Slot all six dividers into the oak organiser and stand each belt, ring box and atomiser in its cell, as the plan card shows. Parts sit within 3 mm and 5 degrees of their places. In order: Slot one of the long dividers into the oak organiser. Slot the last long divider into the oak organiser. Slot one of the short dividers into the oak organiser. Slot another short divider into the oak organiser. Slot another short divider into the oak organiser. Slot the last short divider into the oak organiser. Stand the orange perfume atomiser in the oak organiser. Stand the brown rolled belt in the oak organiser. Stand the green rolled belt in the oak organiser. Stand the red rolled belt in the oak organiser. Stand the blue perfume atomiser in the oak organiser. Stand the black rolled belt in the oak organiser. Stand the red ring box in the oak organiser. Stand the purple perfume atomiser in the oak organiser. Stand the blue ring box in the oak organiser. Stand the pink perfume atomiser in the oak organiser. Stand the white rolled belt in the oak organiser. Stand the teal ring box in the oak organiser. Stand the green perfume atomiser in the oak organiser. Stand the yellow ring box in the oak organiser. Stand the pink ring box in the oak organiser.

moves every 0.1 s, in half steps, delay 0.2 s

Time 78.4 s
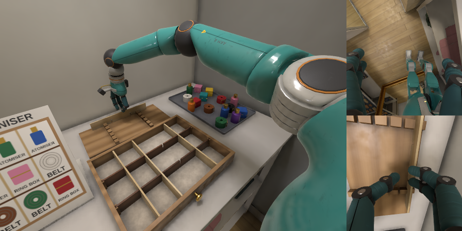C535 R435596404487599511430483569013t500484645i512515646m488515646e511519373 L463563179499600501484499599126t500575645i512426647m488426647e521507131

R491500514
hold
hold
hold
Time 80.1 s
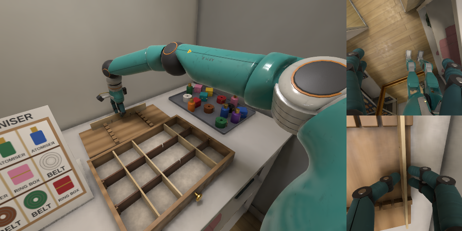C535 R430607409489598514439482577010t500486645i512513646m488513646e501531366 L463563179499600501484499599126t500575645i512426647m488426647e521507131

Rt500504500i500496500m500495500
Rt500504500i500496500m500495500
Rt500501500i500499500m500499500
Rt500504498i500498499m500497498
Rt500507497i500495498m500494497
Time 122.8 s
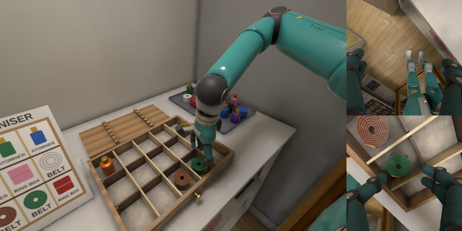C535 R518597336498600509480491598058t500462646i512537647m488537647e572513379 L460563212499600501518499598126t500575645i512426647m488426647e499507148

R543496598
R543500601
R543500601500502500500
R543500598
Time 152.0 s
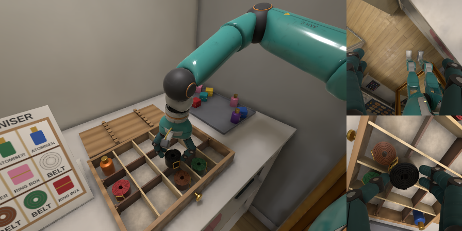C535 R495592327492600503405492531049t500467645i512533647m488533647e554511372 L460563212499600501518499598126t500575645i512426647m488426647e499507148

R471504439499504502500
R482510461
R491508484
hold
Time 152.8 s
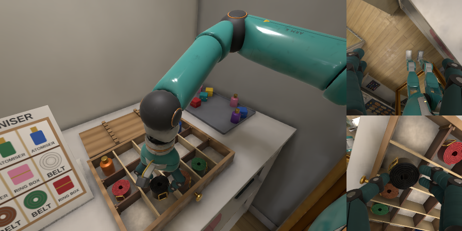C535 R487594307492600503407492535049t500467645i512533647m488533647e537514362 L460563212499600501518499598126t500575645i512426647m488426647e499507148

R502502501
hold
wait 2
R500518500501502498500
R501538498
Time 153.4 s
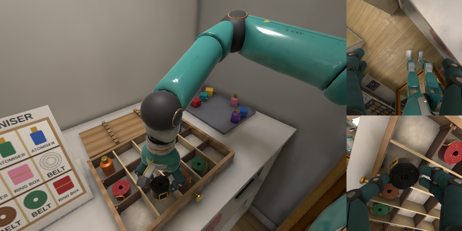C535 R487594307492600502407492535049t500467645i512533647m488533647e537514362 L460563212499600501518499598126t500575645i512426647m488426647e499507148

R501550498e486520492
R500552500
R499540502
R500524500t500507499i500495499m500494499
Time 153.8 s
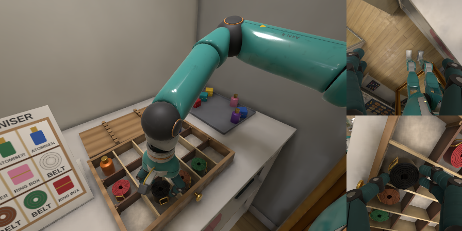C535 R488601307493600503407493536049t500467645i512533647m488533647e535517362 L460563212499600501518499598126t500575645i512426647m488426647e499507148

R500510500t500502500i500498500m500498500
Rt500499500i500501500m500501500
Rt500498500i500502500m500502500
Ri500502500m500503500
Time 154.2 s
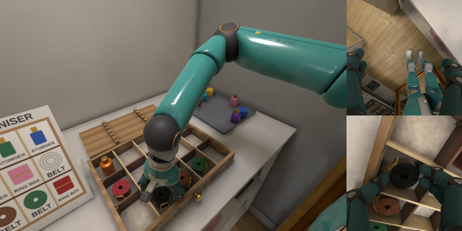C535 R487607307493600503407492536049t500466646i512533647m488533647e534520361 L460563212499600501518499598126t500575645i512426647m488426647e499507148

Ri500502500
R500500500t500499500i500501500
R500498500m500503500
R500496500t500498500
R500492500m500503500
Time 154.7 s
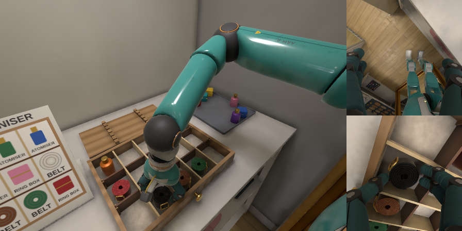C535 R487607307493600503407492535052t500465646i512535647m488534647e534520361 L460563212499600501518499598126t500575645i512426647m488426647e499507148

R500490500m500503500
Rm500501500
Rm500499500
hold
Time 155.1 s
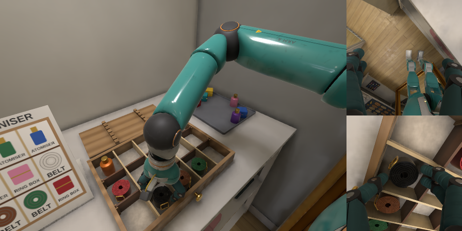C535 R488606307493600503407492536055t500463646i512535647m488536647e535520361 L460563212499600501518499598126t500575645i512426647m488426647e498507148

hold
R501476503
R504452509500498500500i500501500
R511436531500494500500
R517436552500488500500
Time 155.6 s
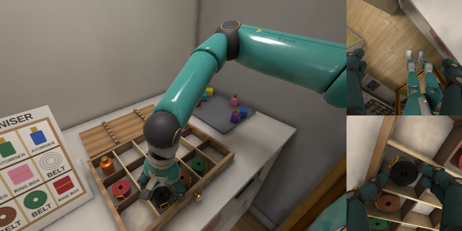C535 R488605307493600503407492536055t500463646i512535647m488536647e535519362 L460563212499600501518499598126t500575645i512426647m488426647e498507148

R524456579500482500500
R529480598499478497500
R533494604499476497500e584488538
R531498603501476498500e580488532
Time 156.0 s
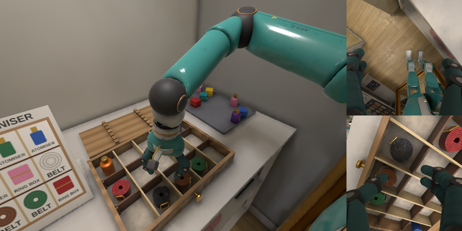C535 R490592315492600502405492529055t500463646i512536647m488536647e547512369 L460563212499600501518499598126t500575645i512426647m488426647e499507148

R531498603501476498500e577490526
R533502604501476498500
R531498607501476498500
R533502607501476498500
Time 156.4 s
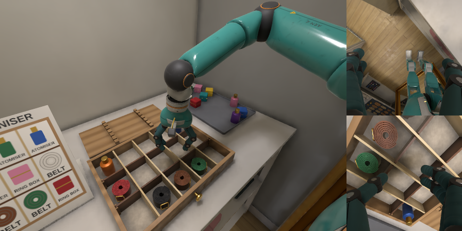C535 R498591341494600501401494510055t500463646i512536647m488536647e564510376 L460564212500600501518499598126t500575645i512426647m488426647e498507148

R532500606501476498500
R531500603501476498500
R533500604501474498500
R532500606501474498500
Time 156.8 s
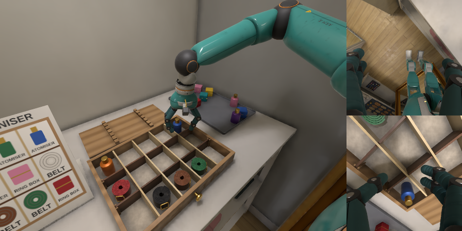C535 R504590364494600500400494492055t500463646i512536647m488536647e578510379 L460563212499600501518499598126t500575645i512426647m488426647e499507148

R532500606501476498500
R532500606501476498500
R531500603503476499500
R531500603503476499500
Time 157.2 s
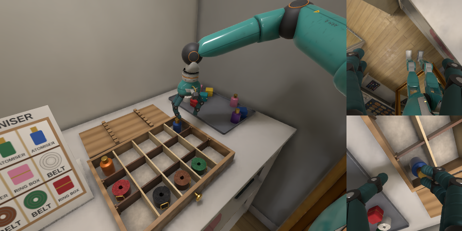C535 R511591386496600498403496474055t500463646i512536647m488536647e585510380 L460563212499600501518499598126t500575645i512426647m488426647e499507148

R532500606501476498500
R532500606501476498500
R532500606503474499500e474514502
R531500603503474499500e462514500
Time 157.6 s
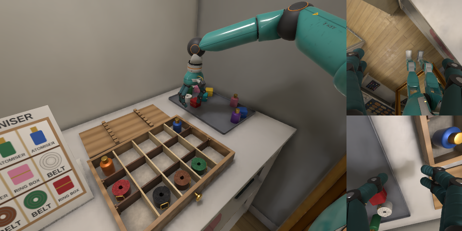C535 R518591409497600498409496458055t500463646i512536647m488536647e586511380 L460563212499600501518499598126t500575645i512426647m488426647e499507148

R528500595503478499500e453526502
R524502586503480499500
R520512561503486499500
R511520535503492499500
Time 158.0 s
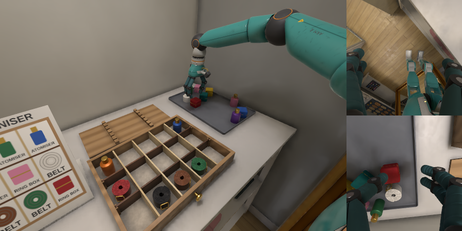C535 R524591430498600497418496443055t500463646i512536647m488536647e578515380 L460563212499600501518499598126t500575645i512426647m488426647e498507148

R504514514
R502504505
hold
hold
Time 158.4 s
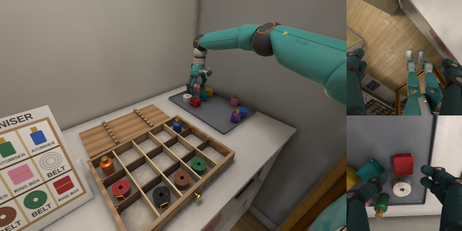C535 R527594439498600498423497437055t500463646i512536647m488536647e571522380 L460563212499600501518499598126t500575645i512426647m488426647e498507148

R498516499
R498532499
R500546500
R502548501
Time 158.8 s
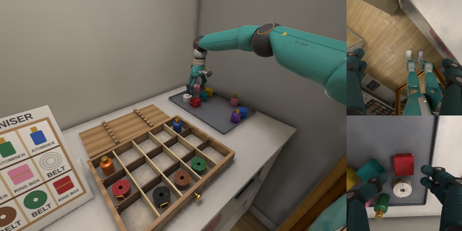C535 R527595439498600498422497437055t500463646i512536647m488536647e571523380 L460563212499600501518499598126t500575645i512426647m488426647e498507148

R500542500
R500534500
R498518499
R500506500
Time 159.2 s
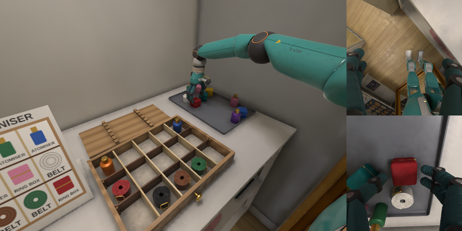C535 R527606439498600498422497437055t500463646i512536647m488536647e569528380 L460563212499600501518499598126t500575645i512426647m488426647e498507148

hold
Rt500505500i500496500m500496500
Ri500495500m500495500
Rt500505500i500495500m500495500
Rt500506500i500495500m500495500
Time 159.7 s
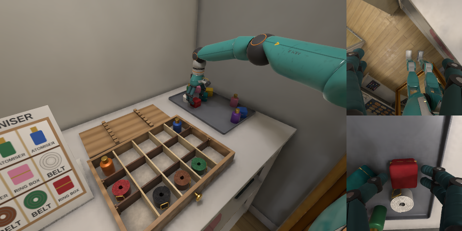C535 R527607439498600498422497437054t500464646i512535647m488535647e569529380 L460563212499600501518499598126t500575645i512426647m488426647e498507148

Rt500506500i500495500m500495500
Rt500501500i500495500m500495500
Rt500504499i500497499m500497499
Rt500508497i500495498m500495498
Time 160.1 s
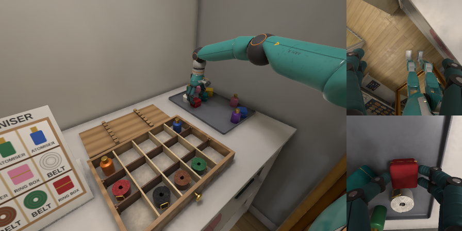C535 R527607439498600498422497437044t500469646i512530647m488530647e569529380 L460563212499600501518499598126t500575645i512426647m488426647e498507148

Rt500513496i500492498m500493498
Rm500492498
Ri500491498m500491498
hold
hold
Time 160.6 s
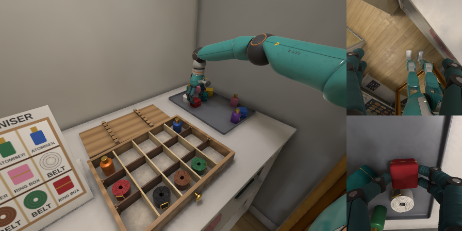C535 R527607439498600498422497437041t500471645i512529646m488529646e569529380 L460563212499600501518499598126t500575645i512426647m488426647e498507148

R501476498
R500450491500496500500
R501432473499486502500
R502432454500478500500
R505452437500470500500
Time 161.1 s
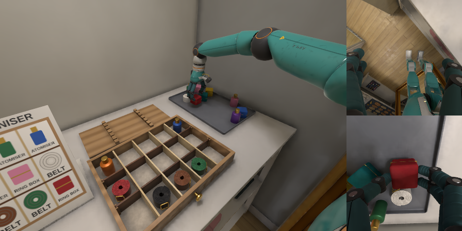C535 R527600438498600498424497435041t500471645i512529646m488529646e571525380 L460563212499600501518499598126t500575645i512426647m488426647e498507148

R504476425500464500500
R504494420498460499500
R502500421498462499500
R502500421498462499500
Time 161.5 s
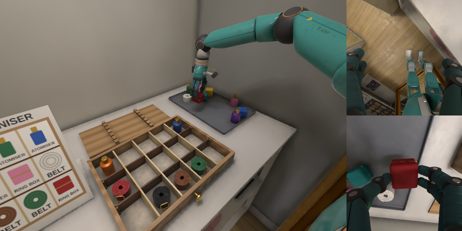C535 R528591424498600499441498419041t500471645i512529646m488529646e585513380 L460563212499600501518499598126t500575645i512426647m488426647e498507148

R504500420498460499500
R505500419497460501500
R503500420499460502500
R503500422500462500500
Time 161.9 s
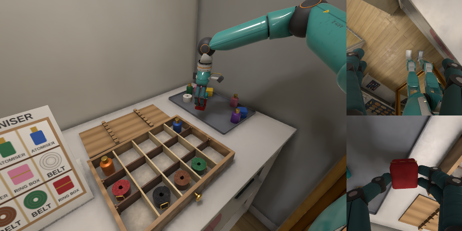C535 R529591407499600498467498405041t500471645i512529646m488529646e594509379 L460563212499600501518499598126t500575645i512426647m488426647e498507148

R504500420498462499500
R503500422498462499500
R503500422500462500500
R504500420500462500500
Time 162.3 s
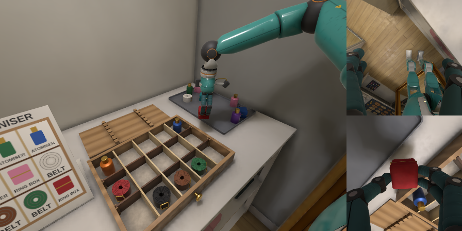C535 R530591390499600498496498400041t500471645i512529646m488529646e599506378 L460563212499600501518499598126t500575645i512426647m488426647e498507148

R504500420498462499500
R503500422498462499500
R504500420498460499500
R503500422500460500500
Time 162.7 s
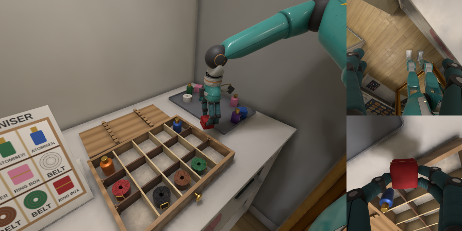C535 R531591373500600499524499403041t500471645i512529646m488529646e601505377 L460563212499600501518499598126t500575645i512426647m488426647e498507148

R503500422500462500500
R502500424498464499500
R504502429498466499500
R502506449500474500500
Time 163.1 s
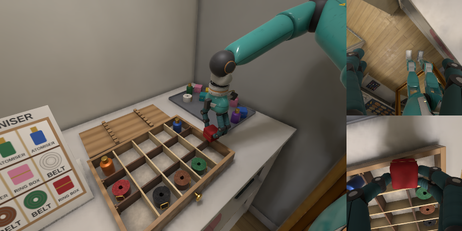C535 R532591356500600499551499414041t500471645i512529646m488529646e599505377 L460563212499600501518499598126t500575645i512426647m488426647e498507148

R501510469500484500500
R501508485
hold
hold
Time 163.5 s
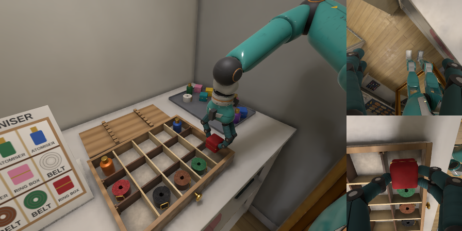C535 R532593347501600499565499424041t500471645i512529646m488529646e595507378 L460563212499600501518499598126t500575645i512426647m488426647e498507148

hold
hold
hold
R499498502
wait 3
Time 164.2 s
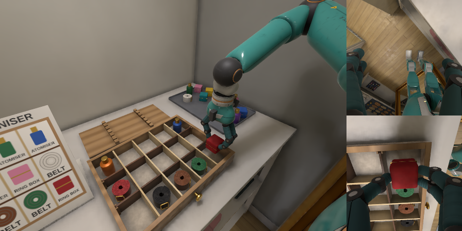C535 R532593347501600499564499424041t500471645i512529646m488529646e595507379 L460563212499600501518499598126t500575645i512426647m488426647e498507148

R500520500500498500500 L500494500
R500540500
R500552500
R500552500
R500540500
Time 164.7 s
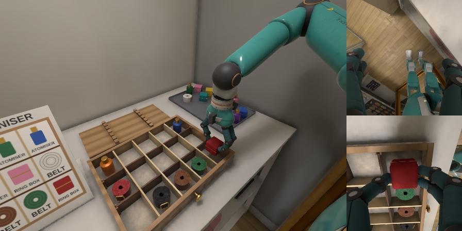C535 R532597347501600499565499424041t500471645i512529646m488529646e593508379 L460563212499600501518499598126t500575645i512426647m488426647e499507148

R500524500t500508499i500493499m500493499
R500512500t500503500i500498500m500498500
R500504500t500499500i500501500m500501500
Rt500498500i500502500m500502500
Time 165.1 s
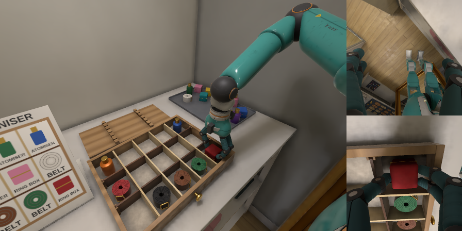C535 R532605347501600499565499424041t500471645i512529646m488529646e590512380 L460563212499600501518499598126t500575645i512426647m488426647e499507148

Rt500498500i500503500m500503500
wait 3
Rm500502500
Ri500502500
hold
hold
R502478501i500502500m500503500
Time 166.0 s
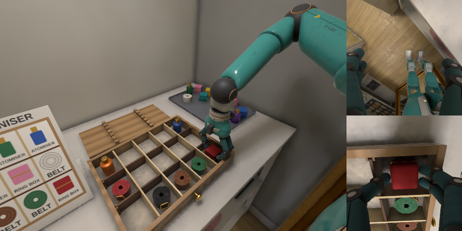C535 R532606347501600499565499424047t500468646i512532647m488532646e589512380 L460563212499600501518499598126t500575645i512426647m488426647e499507148

R504456505i500501500m500502500
R512444520i500499500m500499500
R525448538
R540466560
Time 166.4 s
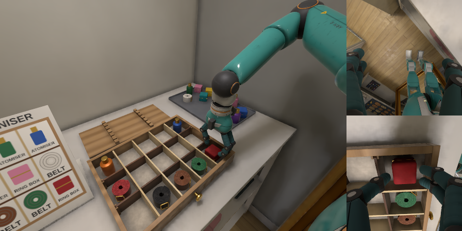C535 R533600348501600499565499424048t500468646i512533646m488534646e592510379 L460563212499600501518499598126t500575645i512426647m488426647e499507148

R554486577
R563498586
R562500588
R561500590e554482472
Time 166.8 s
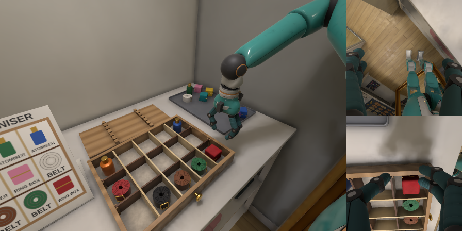C535 R542594362501600499565499424047t500468646i512532647m488532646e606502375 L460563212499600501518499598126t500575645i512426647m488426647e499507148

R562500588
R562500588
R563500589
R560500587
